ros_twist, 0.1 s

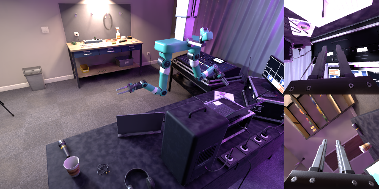R -92 -629 288, -21 -97 -14, 65 -3 -76, 24. L 247 583 175, 80 10 -59, -12 99 0, 24. Base. Camera 1026 -1165 1007, -70 49 -52, 57 82 2

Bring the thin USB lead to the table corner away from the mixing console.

right_twist: {linear: {x: 0.000, y: 0.000, z: 0.000}, angular: {x: 0.00, y: 0.00, z: 0.00}}
right_gripper: {position: 0.024}
left_twist: {linear: {x: 0.014, y: 0.007, z: -0.050}, angular: {x: 0.04, y: 0.07, z: -0.09}}
left_gripper: {position: 0.024}
cmd_vel: {linear: {x: 0.000, y: 0.000}, angular: {z: 0.00}}
